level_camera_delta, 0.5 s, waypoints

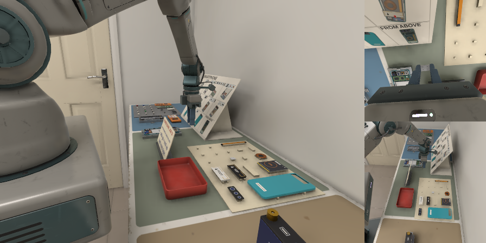R 40 237 791, 0 100 0, 26 0 -97, 23. Base. Camera 323, 0 29 96, 100 -1 0

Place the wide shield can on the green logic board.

R411521588500500500498 B500500500
